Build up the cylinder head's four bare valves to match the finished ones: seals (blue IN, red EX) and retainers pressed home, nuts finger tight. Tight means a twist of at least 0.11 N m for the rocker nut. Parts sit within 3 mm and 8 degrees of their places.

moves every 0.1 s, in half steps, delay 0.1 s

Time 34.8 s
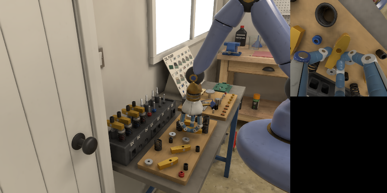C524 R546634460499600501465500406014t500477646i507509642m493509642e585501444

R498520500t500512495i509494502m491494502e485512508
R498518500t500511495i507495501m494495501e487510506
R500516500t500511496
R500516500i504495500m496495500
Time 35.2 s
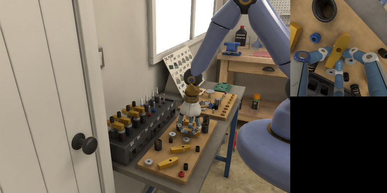C524 R545637460500600500465500406021t500476647i514509645m487509644e581504445

Rt500513495i501493499m498493499
R502502500t500515493i500492498m499492498
R502500500t500514494
Rt500513494
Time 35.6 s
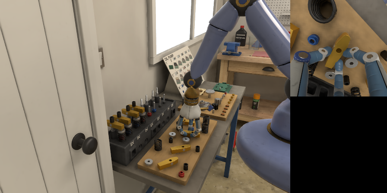C524 R545639460500600500465500406022t500476647i514509644m486509645e581504445

Rt500510496i499496499m501496499
Rt500504499i500498500m500498500
Rt500499500i501500500m499500500
Ri502500500m498500500
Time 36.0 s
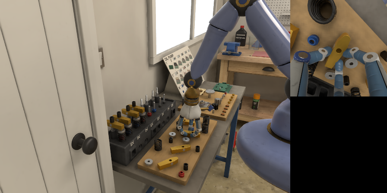C524 R545639460500600500465500406022t500476647i514509644m486509644e580504445

Rt500498500i503501500m498501500
Rt500498499i503501500m497501500
R500500500t500496499i505502500m496502500
hold
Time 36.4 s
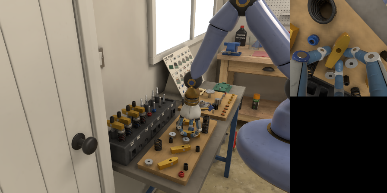C524 R545639460499600500465500406028t500473646i516511644m484511645e580504445

Rt500499501i504502501m496502501
Rt500501500i504502501m495502501
R500498500i504502502m495502502
R500488500
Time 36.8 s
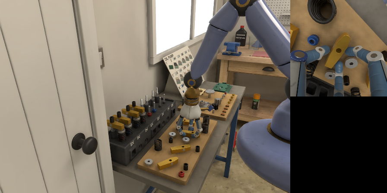C524 R545639460499600500465500406035t500471647i521513645m480512645e580504445

R500476500500504500500i503501501m497501501
R502468504500524500500
R503466508498544500500
R505476511498560500500
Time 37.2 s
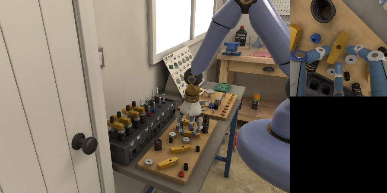C524 R545635460499600501458500409040t500472646i524514646m476514646e583502443

R503486512498568500500
R503490512500572500500
R505490511500572500500
R505492511498570500500
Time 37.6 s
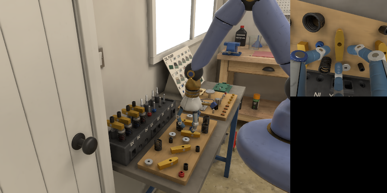C524 R546631463499600500421500439040t500472646i525514646m475514647e584500440

R505492511498570500500
R506492513500572500500
R505492511500572500500
R503492512500570500500
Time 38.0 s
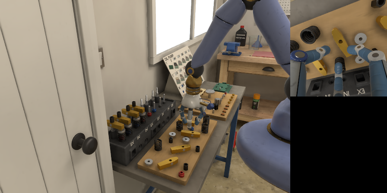C524 R547629466499600500400499494040t500472646i525514646m475514647e584499437

R503492512500570500500
R505492511498570500500
R505492511498570500500
R506492513500572500500
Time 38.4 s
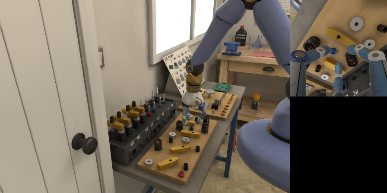C524 R548628468499600500408499539040t500472646i525514646m475514647e583499435

R505492511500572500500e489502479
R505490511500570500500
R503490512500570500500
R503492512500570500500
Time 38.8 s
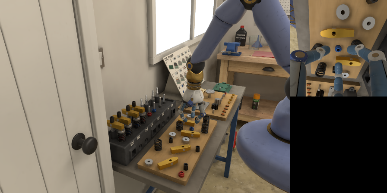C524 R549626470499600500441499580040t500472646i525514646m475514647e581499431

R505494511498572500500
R505496511498570500500
R505500511500564500500
R503510508500544500500
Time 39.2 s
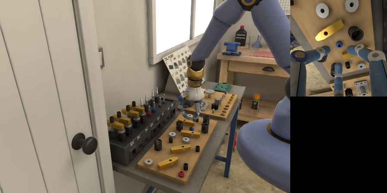C524 R550624473499600500489500599040t500472646i525514646m475514647e579500429

R502518504500524500500
R502514502
hold
hold
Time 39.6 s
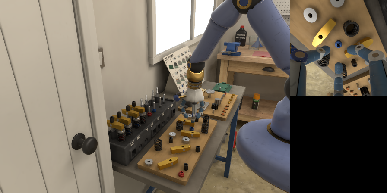C524 R551627474499600500511500599040t500472646i525514646m475514647e576501429

R500500500
R500502500t500502500i498499500m502499500
R500508500t500504500i496498500m504498500
R500518500
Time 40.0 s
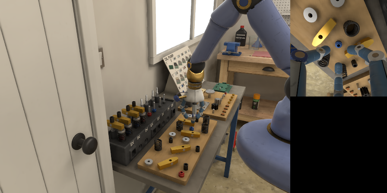C524 R551627474499600500511500599040t500472646i524514646m476514647e576502429

R500534500500500498500t500504500i496498500m504498500
R500544500t500503499i496497498m505497498
R500546500t500513495i483490491m518490491
R500540500t500501500i498499499m502499499
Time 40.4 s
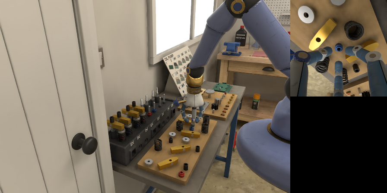C524 R551634474501600500511500599030t500477646i520512646m480511646e573505432

R500528500t500509497i488493495m512493495
R500518500t500494503i508505505m491505505
R500510500
Rt500494503i509505505m491506505
